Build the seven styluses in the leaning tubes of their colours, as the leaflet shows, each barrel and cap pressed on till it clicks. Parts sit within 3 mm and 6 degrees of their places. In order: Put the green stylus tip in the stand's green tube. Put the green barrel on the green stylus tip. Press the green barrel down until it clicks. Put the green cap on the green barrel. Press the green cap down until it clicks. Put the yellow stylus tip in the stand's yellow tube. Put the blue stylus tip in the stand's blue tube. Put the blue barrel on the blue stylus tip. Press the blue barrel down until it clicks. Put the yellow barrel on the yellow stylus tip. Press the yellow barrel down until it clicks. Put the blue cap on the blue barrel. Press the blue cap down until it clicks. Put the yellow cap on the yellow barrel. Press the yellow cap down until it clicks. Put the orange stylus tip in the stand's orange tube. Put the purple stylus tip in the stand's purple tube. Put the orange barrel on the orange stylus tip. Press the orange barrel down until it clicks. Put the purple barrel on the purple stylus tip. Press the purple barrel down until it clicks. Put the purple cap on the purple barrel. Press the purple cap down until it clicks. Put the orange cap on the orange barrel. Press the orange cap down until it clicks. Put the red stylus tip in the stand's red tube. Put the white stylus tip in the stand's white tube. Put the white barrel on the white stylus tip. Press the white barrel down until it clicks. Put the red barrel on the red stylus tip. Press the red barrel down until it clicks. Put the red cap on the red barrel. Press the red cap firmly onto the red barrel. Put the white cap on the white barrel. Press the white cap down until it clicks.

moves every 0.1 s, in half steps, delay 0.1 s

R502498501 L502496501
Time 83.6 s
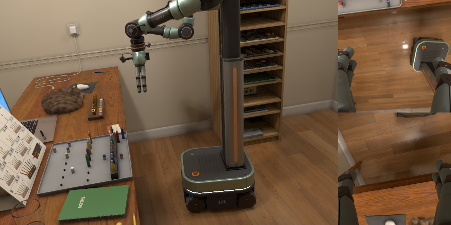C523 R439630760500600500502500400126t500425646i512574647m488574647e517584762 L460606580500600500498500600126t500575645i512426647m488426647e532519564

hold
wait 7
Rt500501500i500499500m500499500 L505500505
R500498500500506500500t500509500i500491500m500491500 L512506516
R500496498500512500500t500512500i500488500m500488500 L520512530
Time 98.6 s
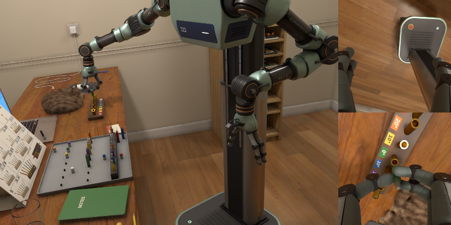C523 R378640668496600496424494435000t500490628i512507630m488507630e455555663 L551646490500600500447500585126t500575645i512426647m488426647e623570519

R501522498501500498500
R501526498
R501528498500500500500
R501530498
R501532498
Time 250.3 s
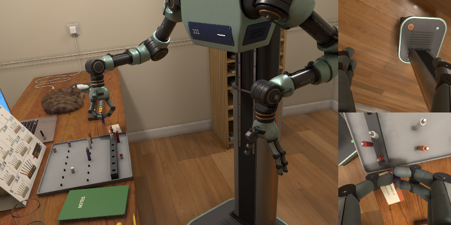C523 R410642578501599483400500499000t500490629i512507630m488507630e475579631 L563646474500600500445500584126t500575645i512426647m488426647e634570504

hold
hold
hold
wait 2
R501498498
hold
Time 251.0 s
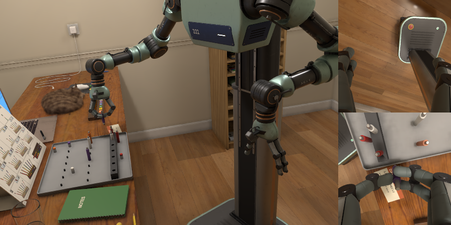C523 R410642580501599483400501499000t500490629i512507630m488507630e474577634 L563646474500600500445500584126t500575645i512426647m488426647e634570504

hold
hold
B499497500
B497488500
B494475499
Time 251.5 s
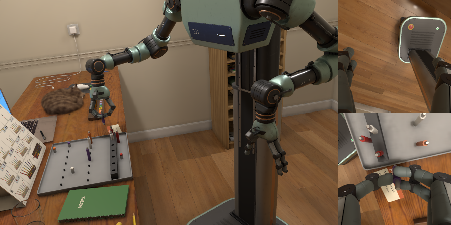C523 R409642580501599483400500499000t500490629i512507630m488507630e474577634 L563646474500600500445500584126t500575645i512426647m488426647e634570504

B491462498
B489452498
R498502509 B487444498
B485439498
R500498502498500500500 B485440498
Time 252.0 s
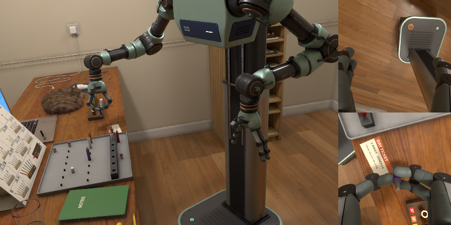C523 R401642604501599483400501500000t500490629i512507630m488507630e467577655 L554646498500600500446500584126t500575645i512426647m488426647e626570525

R503496497 B486441498
B488446498
B490455498
B491464498
B494477499
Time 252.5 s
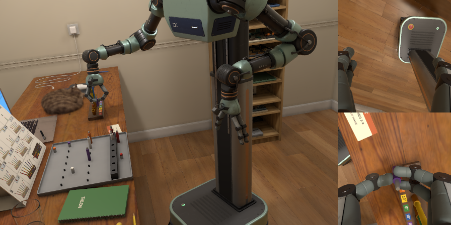C523 R391642634500598482400500500000t500490629i512507630m488507630e458577685 L543646526500600500446500584126t500575645i512426647m488426647e616570553

B497489499
hold
hold
hold
hold
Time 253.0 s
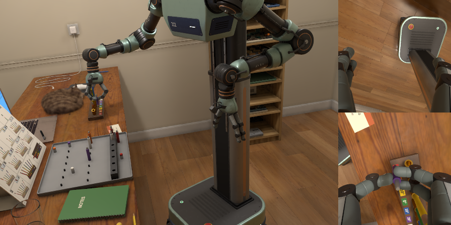C523 R391642637500599483400500500000t500490629i512507630m488507630e456577691 L542646529500600500447500585126t500575645i512426647m488426647e614570558

hold
hold
hold
hold
R493488504
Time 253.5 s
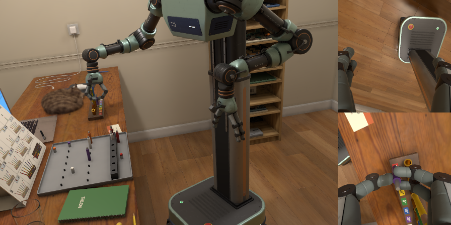C523 R391642638500598483400500501000t500490629i512507630m488507630e456577692 L542646530500600500447500585126t500575645i512426647m488426647e614570559

R478478511502500500500
R459460516504500499500
R446446523504500499500
R440440535504500499500
R442444551504500499500
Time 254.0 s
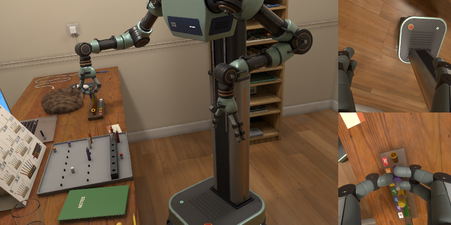C523 R381633642501599485400501501000t500490629i512507630m488507630e450574691 L542646530500600500447500585126t500575645i512426647m488426647e614570559

R448452568
R456462582
R466476592498500500500
R476488596494500501500
R486502598492500500500
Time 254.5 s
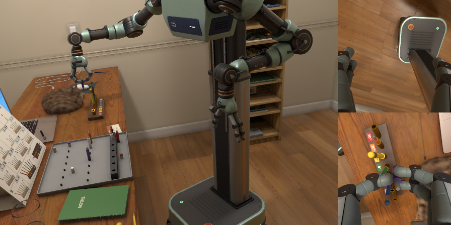C523 R368624663502599485400502500000t500490629i512507630m488507630e443561696 L542646530500600500447500585126t500575645i512426647m488426647e614570559

R494512598490500500500
R504526596488500501500
R513538589486500503500
R521550571486500503500
R527558553486500501500
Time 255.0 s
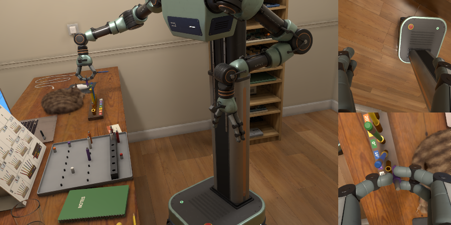C523 R368631688501596473400501500000t500490629i512507630m488507630e444552703 L542646530500600500447500585126t500575645i512426647m488426647e614570559

R526550525490500500500
R520534506494500501500
R510516498
R505504497
hold
